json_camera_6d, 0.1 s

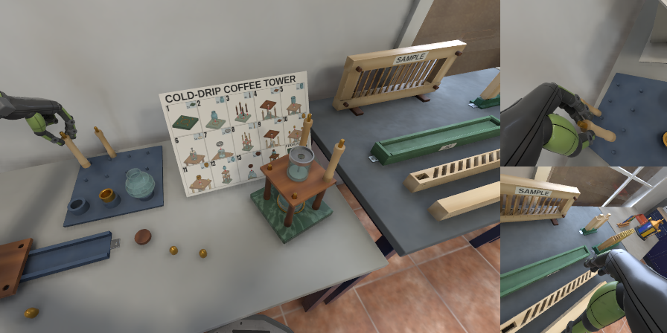R 533 -170 428, 0 66 75, 66 -56 49, 96, tips 15 -12 123, 21 106 124, 4 106 125, -13 107 122, -28 104 102. L -478 -75 590, 1 66 76, -32 72 -62, 12, tips 15 -34 124, 23 -60 125, 5 -61 125, -10 -41 58, -21 -40 52. Base. Camera 1302, 0 -66 -75
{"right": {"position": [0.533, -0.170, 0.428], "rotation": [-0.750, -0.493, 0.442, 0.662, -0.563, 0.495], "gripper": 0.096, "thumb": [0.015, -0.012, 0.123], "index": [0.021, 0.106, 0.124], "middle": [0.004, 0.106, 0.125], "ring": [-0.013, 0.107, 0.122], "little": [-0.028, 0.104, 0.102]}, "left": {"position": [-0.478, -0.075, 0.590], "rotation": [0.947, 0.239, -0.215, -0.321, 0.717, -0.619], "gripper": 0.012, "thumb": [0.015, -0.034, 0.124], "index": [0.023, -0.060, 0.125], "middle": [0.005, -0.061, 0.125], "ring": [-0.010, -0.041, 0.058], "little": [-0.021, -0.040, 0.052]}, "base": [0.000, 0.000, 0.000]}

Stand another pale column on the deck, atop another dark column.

{"right": {"position": [0.533, -0.169, 0.428], "rotation": [-0.750, -0.494, 0.441, 0.662, -0.563, 0.496], "gripper": 0.096, "thumb": [0.015, -0.012, 0.123], "index": [0.021, 0.106, 0.124], "middle": [0.004, 0.106, 0.125], "ring": [-0.013, 0.107, 0.122], "little": [-0.028, 0.104, 0.102]}, "left": {"position": [-0.438, -0.091, 0.556], "rotation": [0.932, 0.269, -0.242, -0.362, 0.705, -0.610], "gripper": 0.000, "thumb": [0.017, -0.052, 0.118], "index": [0.022, -0.051, 0.122], "middle": [0.005, -0.053, 0.121], "ring": [-0.011, -0.042, 0.056], "little": [-0.021, -0.040, 0.052]}, "base": [0.000, 0.000, 0.000]}
